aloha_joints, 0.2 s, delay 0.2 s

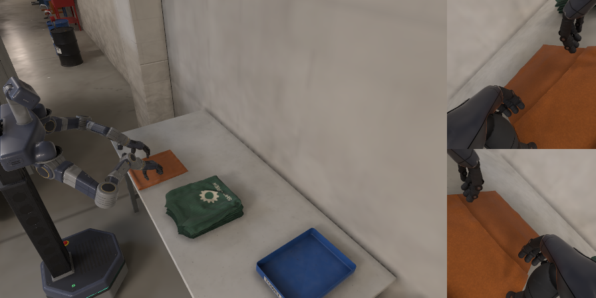R joints 49 73 -102 99 38 -50 53, 544 -140 51, 10 3 -99, 96 26 10, 60, tips 15 10 125, 21 84 125, 4 84 126, -13 85 122, -28 88 109. L joints 35 62 -91 96 28 -64 54, 542 60 51, 10 -2 -99, -96 25 -10, 59, tips 15 -10 125, 21 -84 126, 4 -84 126, -13 -85 122, -28 -88 110. Torso joints 549. Base. Camera 216 -1534 1231, 41 70 -59, 86 -51 -1
[0.615, 1.076, -1.595, 1.684, 0.491, -1.110, 0.941, 0.62, 0.015, -0.010, 0.125, 0.021, -0.084, 0.126, 0.004, -0.084, 0.126, -0.013, -0.085, 0.122, -0.028, -0.088, 0.110, 0.856, 1.271, -1.782, 1.732, 0.657, -0.877, 0.920, 0.62, 0.015, 0.010, 0.125, 0.021, 0.084, 0.125, 0.004, 0.084, 0.126, -0.013, 0.085, 0.122, -0.028, 0.088, 0.109, 0.549, 0.000, 0.000, 0.000]

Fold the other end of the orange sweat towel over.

[0.683, 1.023, -1.673, 1.849, 0.373, -1.191, 1.039, 0.73, 0.015, -0.004, 0.125, 0.021, -0.090, 0.126, 0.004, -0.090, 0.126, -0.013, -0.091, 0.122, -0.027, -0.092, 0.108, 0.957, 1.222, -1.838, 1.904, 0.518, -0.946, 1.008, 0.73, 0.015, 0.004, 0.125, 0.021, 0.090, 0.125, 0.004, 0.091, 0.126, -0.013, 0.091, 0.122, -0.028, 0.093, 0.108, 0.550, 0.000, 0.000, 0.000]
